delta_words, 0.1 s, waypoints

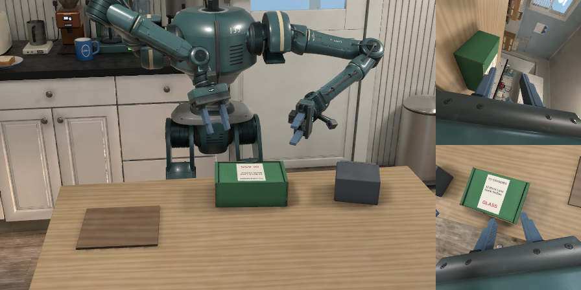R -4 611 1492, 27 85 -45, -86 0 -51, 45. L 220 651 1539, -41 13 -90, 0 -99 -15, 45. Base. Camera 1655, 0 41 91, 100 1 0

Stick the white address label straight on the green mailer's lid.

done
